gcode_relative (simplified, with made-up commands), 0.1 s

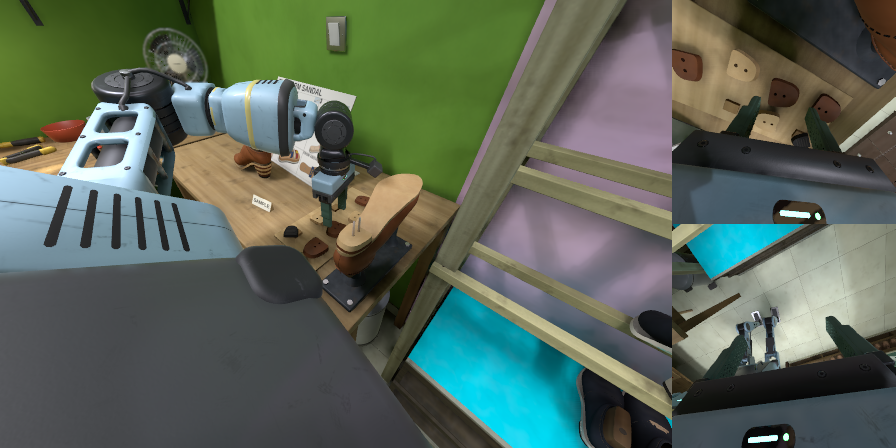R 367 -299 310, 0 0 -100, 0 -100 0, 110. L 421 418 75, 1 1 -100, -90 -44 -1, 63. Base. Head 55 42. Camera 176 68 425, 43 60 -67, 82 -58 0

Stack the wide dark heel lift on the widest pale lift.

T2 G91 G1 X0.0 Y0.0 Z-3.1
